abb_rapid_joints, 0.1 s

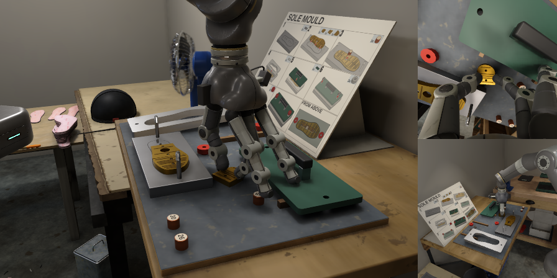R joints -18 34 -12 89 -11 68 15, 652 93 44, 1 0 -100, 87 -49 1, 21, tips 0 -23 176, 30 111 168, 0 22 178, -30 105 171. Torso joints 688. Base. Camera 821 -501 332, -31 88 -36, 95 32 -3
MoveAbsJ [-17.5,33.6,-11.9,89.1,-11.1,67.9,14.6], vmax, fine, tool0;
g_MoveTo 21.0;
Set_thumb [0.0,-22.8,175.8];
Set_index [30.3,110.6,168.4];
Set_middle [0.0,21.5,178.1];
Set_ring [-30.3,105.2,170.8];
Set_torso [688.3];
Set_base [0.0,0.0,0.0];

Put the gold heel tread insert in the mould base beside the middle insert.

MoveAbsJ [-17.6,32.6,-12.0,88.3,-12.1,70.4,13.9], vmax, fine, tool0;
g_MoveTo 6.5;
Set_thumb [0.0,-5.8,168.8];
Set_index [30.3,104.2,172.6];
Set_middle [0.0,-5.1,166.1];
Set_ring [-30.3,97.2,175.3];
